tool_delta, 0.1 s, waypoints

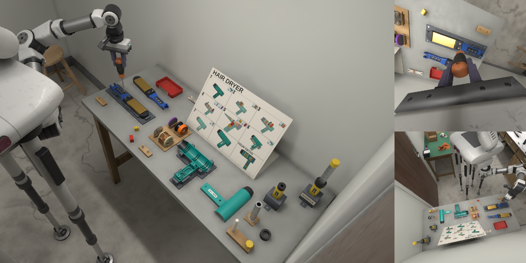R -292 780 1066, 0 100 0, -97 0 24, 31. Base. Camera 1021, 5 75 66, 100 -7 0

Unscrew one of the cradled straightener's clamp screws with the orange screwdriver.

R501499533499500498490 B500500500
